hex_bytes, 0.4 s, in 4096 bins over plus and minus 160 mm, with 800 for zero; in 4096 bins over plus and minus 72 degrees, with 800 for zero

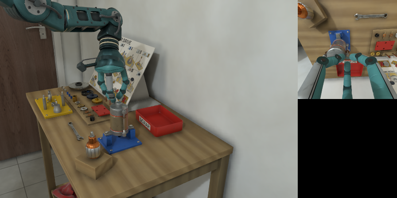R -109 334 810, 6 100 5, 2 -5 100, 15, tips 0 -16 153, 14 8 152, -14 8 152. Base. Camera 494, 1 39 92, 100 -2 0

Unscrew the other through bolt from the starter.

7F68048708128226E9F6F80083E8057CB7E68008357E17FE800800800
